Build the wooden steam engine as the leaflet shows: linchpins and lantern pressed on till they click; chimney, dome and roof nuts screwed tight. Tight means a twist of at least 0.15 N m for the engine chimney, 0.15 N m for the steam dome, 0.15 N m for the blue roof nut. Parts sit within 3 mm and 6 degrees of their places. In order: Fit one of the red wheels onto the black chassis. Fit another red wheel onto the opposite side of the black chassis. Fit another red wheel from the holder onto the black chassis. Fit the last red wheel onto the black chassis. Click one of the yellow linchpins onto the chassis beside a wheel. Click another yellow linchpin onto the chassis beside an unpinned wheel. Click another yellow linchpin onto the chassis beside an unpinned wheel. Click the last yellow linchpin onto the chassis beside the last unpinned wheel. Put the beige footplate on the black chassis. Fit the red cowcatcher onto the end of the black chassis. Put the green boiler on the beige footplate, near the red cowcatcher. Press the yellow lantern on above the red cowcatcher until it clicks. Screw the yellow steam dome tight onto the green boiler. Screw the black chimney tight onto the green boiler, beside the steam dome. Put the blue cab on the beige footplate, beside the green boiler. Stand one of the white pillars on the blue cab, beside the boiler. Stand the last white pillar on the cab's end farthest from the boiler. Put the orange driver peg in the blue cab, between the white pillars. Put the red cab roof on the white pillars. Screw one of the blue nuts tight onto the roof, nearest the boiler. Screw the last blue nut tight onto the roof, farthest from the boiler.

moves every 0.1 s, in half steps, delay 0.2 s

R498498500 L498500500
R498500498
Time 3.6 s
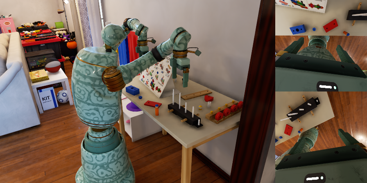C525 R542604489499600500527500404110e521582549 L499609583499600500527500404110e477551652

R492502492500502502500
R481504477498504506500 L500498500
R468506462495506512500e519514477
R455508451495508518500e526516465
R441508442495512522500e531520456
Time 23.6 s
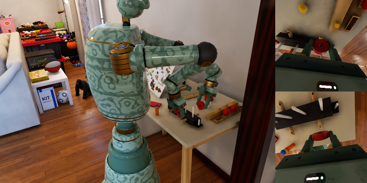C525 R546659503522597513548501412051e558557447 L581659520470594483548500412051e555584584

R500548502 L499552502500500502500
R499554502501500498500 L498558500
R498548500501500498500 L498550500500500500500
R498536500 L498538500
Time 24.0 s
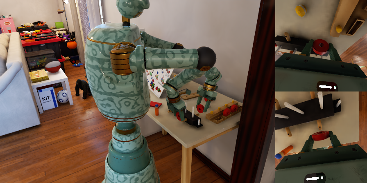C525 R546666503524596514548501412051e558562448 L581667520468593483548501412051e554587582

R500522502 L496524499
R500510500 L493510496500500500500
L488502495
hold
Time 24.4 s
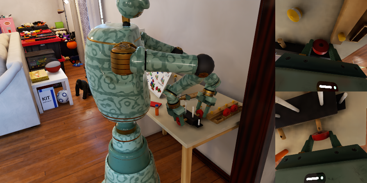C525 R546673503524596514548501412051e558569449 L580674520468593483548500412051e553592579

hold
hold
R502502501 L479502491
R505506503 L462502480
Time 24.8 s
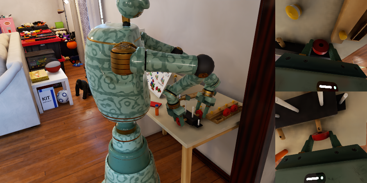C525 R546673503524596514548501412051e558570449 L579674520469593483548500412051e553593579

R507504504 L462502480
R507500504 L472502486
L484502492
hold
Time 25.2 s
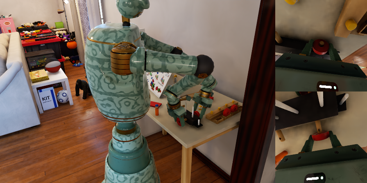C525 R547674504524596514548501412051e557570450 L573674517469594484548500412051e552593580

hold
R519498510
R536498520
R533498519502500500500
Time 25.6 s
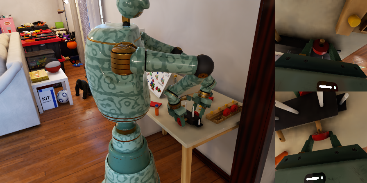C525 R548674504524596514548501412051e557570450 L572674516469594484548501412051e552593581

R524498513
R512498507
R503498503500500498511 L496502499500500500511
R500498500
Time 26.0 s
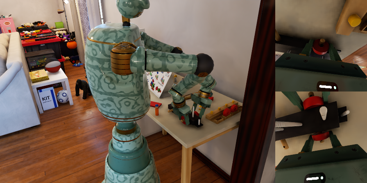C525 R554674508524596515548501412051e557570451 L572674516468593484548501412051e552593580

hold
hold
hold
hold
R491470496 L509470504
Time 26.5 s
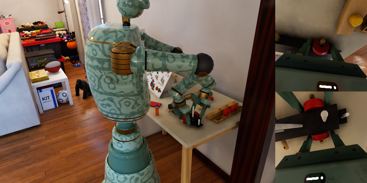C525 R555674508525596514548501412062e558569452 L572674516468593484547501412062e552593581

R483438490 L519442510
R478422479 L529428516501508498500
R479418466499504502500 L539428517502520493497
R483428438497510505500e495440437 L556448517506544484500
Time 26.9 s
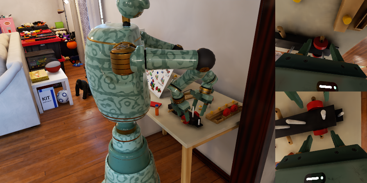C525 R552665506525596515548501412062e558564450 L575666518469594484547500412062e553589582

R486440411496514509500e487442413 L570474518508566473500
R491454389495518512500e477446397 L577490512505578468500
R493464378493522512500e462470369 L578498508502584465500e505494478
R494470374495522512500e439500342 L578504506495586462500e501502496
